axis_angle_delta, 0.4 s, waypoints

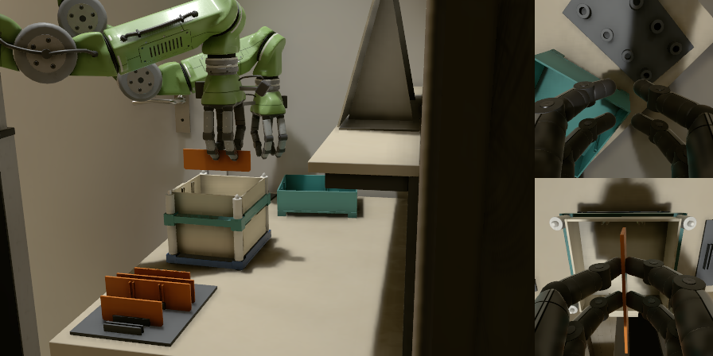R 444 60 200, 1 1 -100, -4 -100 -1, 0, tips 18 -6 145, 18 7 146, -18 7 146, -18 -6 146. L 443 411 128, 0 0 -100, -60 80 0, 15, tips 19 16 147, 18 -15 146, -18 -15 146, -18 15 146. Base. Camera 794 -1053 447, -23 94 -25, 97 23 -2

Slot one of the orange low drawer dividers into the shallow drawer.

right position: 0.3 2.7 -2.2; rotation: 0.98 0.06 -0.17 0.3; thumb: 0.0 2.4 -1.5; index: 0.0 -3.6 -2.5; middle: 0.0 -3.5 -2.4; ring: 0.0 3.6 -2.6
left position: 0.0 0.0 0.0; rotation: -0.87 0.49 -0.04 0.1; gripper: 1.5; thumb: 0.0 0.0 0.0; index: 0.0 0.0 0.0; middle: 0.0 0.0 0.0; ring: 0.0 0.0 0.0
base: 0.0 0.0 0.0
